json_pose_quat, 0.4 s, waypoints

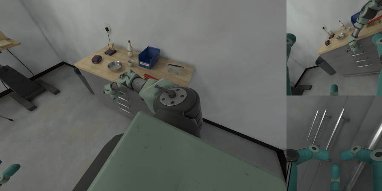R 587 -510 -3, 23 -43 -87, -11 -91 41, 21, tips 0 -18 133, 16 11 133, -15 11 133. L 411 90 471, 33 -94 -7, -94 -33 -6, 142, tips 0 82 147, 71 -41 147, -71 -41 147. Camera 63 -68 748, 30 -57 -76, -88 -47 0
{"right": {"position": [0.587, -0.510, -0.003], "rotation": [0.216, 0.968, -0.027, 0.127], "gripper": 0.021, "thumb": [0.000, -0.018, 0.133], "index": [0.016, 0.011, 0.133], "middle": [-0.015, 0.011, 0.133]}, "left": {"position": [0.411, 0.090, 0.471], "rotation": [0.376, 0.583, -0.442, 0.568], "gripper": 0.142, "thumb": [0.000, 0.082, 0.147], "index": [0.071, -0.041, 0.147], "middle": [-0.071, -0.041, 0.147]}}

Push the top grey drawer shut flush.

{"right": {"position": [0.586, -0.529, -0.001], "rotation": [0.216, 0.967, -0.031, 0.128], "index": [0.016, 0.012, 0.133], "middle": [-0.015, 0.010, 0.133]}, "left": {"position": [0.410, 0.091, 0.471], "rotation": [0.376, 0.582, -0.442, 0.569]}}
